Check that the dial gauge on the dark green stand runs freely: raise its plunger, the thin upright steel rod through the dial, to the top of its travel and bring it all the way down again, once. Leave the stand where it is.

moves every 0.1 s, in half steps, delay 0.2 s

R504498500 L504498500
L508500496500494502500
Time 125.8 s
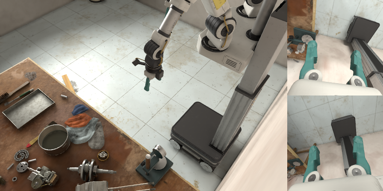C550 R538688551500600500566500576072e605594546 L509701432500600500566500575072e553591463

L514506488500488506500
L521512477500478510500
L527516467498470512500
L531518461498464512500
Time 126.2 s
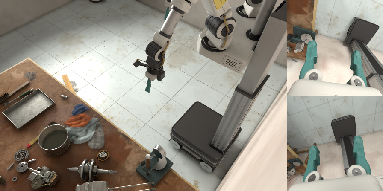C550 R538688551500600500566500576072e605594546 L512703429496600500557503582072e554591462

L533518459498464514500
L531518461498464514500
L531518461498464514493
L529520459498464514500
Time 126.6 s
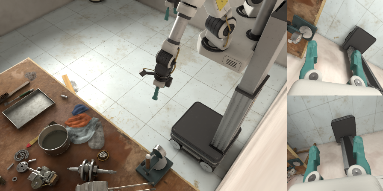C550 R538688551500600500566500576072e605594546 L517707422488599497537507593072e555592457

L529522459498464514486
L529522459498464514500
L529520457499462516493
L527520457499464516500
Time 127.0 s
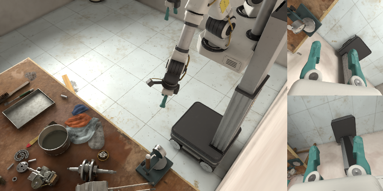C550 R538688551500600500566500576072e605594546 L522712414480598492511510599058e558594450

L527520457498464514493
L525522457498464514500
L523522457498464514496
L521522455499464516500
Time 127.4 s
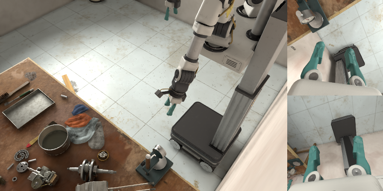C550 R538688551500600500566500576072e605594546 L527717405473595485485511598044e565597439

L519522457501464516500
L515524455498462514500e554540448
L512524454498462514500e531538459
R500500502 L504524454499464516500e513536468
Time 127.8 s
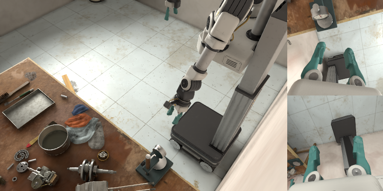C550 R539688551500600500566500576072e605594546 L531722394468592476455508589040e577604427

L501526456499464516500e505536472
L497526458498466514500e499536474
L493522464498470512500e491532478
L489516474498476508500e487524484
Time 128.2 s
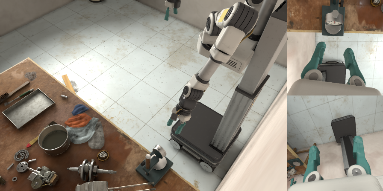C550 R538688551500600500566500576072e605594546 L531727386466588468436503577040e579611421

L489510482498482506500e488518490
L494504490500490504500e490510496
L498502498500496502500
hold
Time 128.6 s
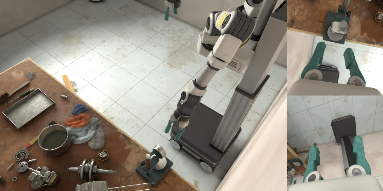C550 R538688551500600500566500576072e605594546 L529730381466587463426500568040e577615419

L502498502
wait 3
L502496502
hold
L502496502
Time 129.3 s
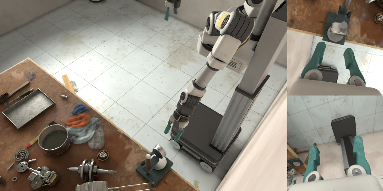C550 R538688551500600500566500576072e605594546 L529730381466587463426500568040e577615419

hold
hold
L500500500
L490506494
L480514489
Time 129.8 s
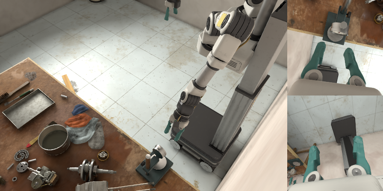C550 R538688551500600500566500576072e605594546 L529730381466587463426500568040e577615419

L465522479
L457528471
L455530465500498500500
L457528465
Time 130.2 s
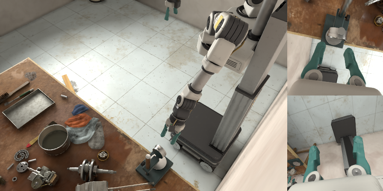C550 R538688551500600500566500576072e605594546 L521735376466587463426500568040e571620417

L467520473
L481512483498500502500
L494504492
L500500498
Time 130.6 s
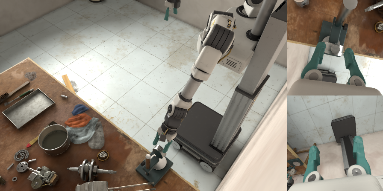C550 R538688551500600500566500576072e605594546 L515740371466587463426500567040e563627416

hold
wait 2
L500498502500500500460
hold
hold
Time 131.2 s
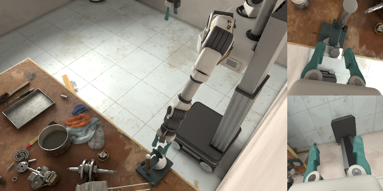C550 R538688551500600500566500576072e605594546 L515740371466586463426500567040e563627416

hold
hold
hold
hold
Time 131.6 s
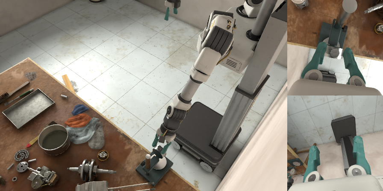C550 R538688551500600500566500576072e605594546 L515740371466586463426500567016e563627416

hold
L502494502
L502488502
L502480502
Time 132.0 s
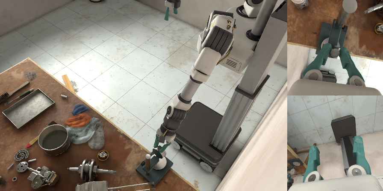C550 R538688551500600500566500576072e605594546 L515740371466586463426500567016e563627416

L502476502
L502474502
L502476502
L502480502
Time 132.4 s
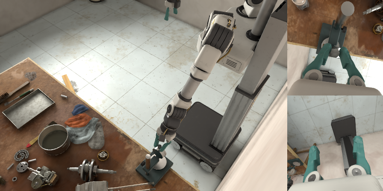C550 R538688551500600500566500576072e605594546 L515736371466586463426500567016e563624418

L502484502
L502488502
hold
hold
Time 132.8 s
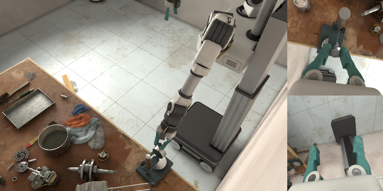C550 R538688551500600500566500576072e605594546 L515734371466587463426500567016e563622419

hold
L502500502
L502508502
L502518502
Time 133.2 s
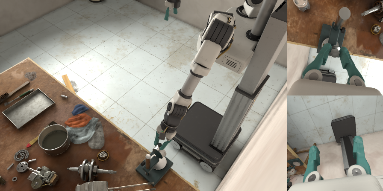C550 R538688551500600500566500576072e605594546 L515734371466586463426500567016e563622419

L502524502
L502522502
L502516502
L502512502
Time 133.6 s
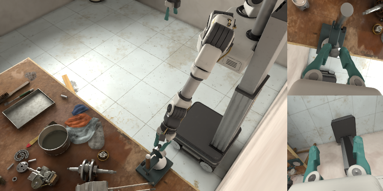C550 R538688551500600500566500576072e605594546 L515738371466586463426500567016e563626417

L502508502
hold
hold
L502500502500500500524
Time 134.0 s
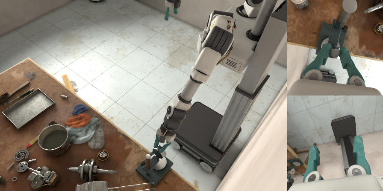C550 R538688551500600500566500576072e605594546 L515740371466586463426500567016e563628416

hold
hold
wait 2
L502498500
hold
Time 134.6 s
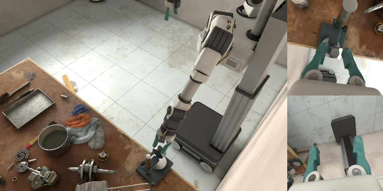C550 R538688551500600500566500576072e605594546 L515740371466586463426500567040e563628416

hold
L508492508500500500532
L517482517
L529464531
L544448547
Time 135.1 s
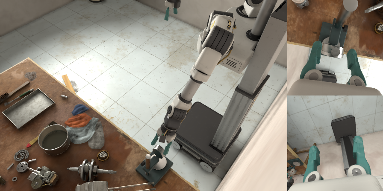C550 R538688551500600500566500576072e605594546 L517738373466586463426500567072e565626416

L554438558
L556436560
L550444554
L537458541e521452531
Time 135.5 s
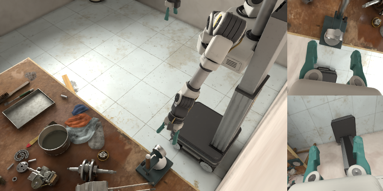C550 R538688551500600500566500576072e605594546 L527726384466586462426500567072e574613421

L525474527e507468524
L510486514e498484512
Le498496504
hold
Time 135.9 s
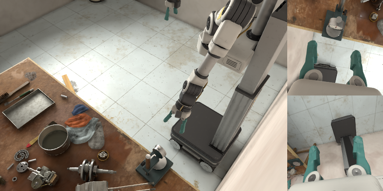C550 R538688551500600500566500576072e604594546 L531721388466586463426500567072e577606426

hold
hold
hold
hold
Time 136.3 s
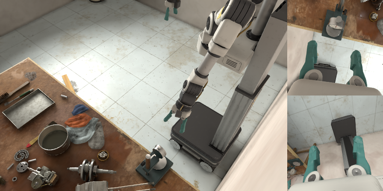C550 R538688551500600500566500576072e605594546 L531721388466586463426500567072e577606426

hold
hold
hold
hold
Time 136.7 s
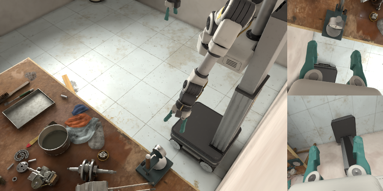C550 R538688551500600500566500576072e605594546 L531721388466586463426500567072e577606426

done
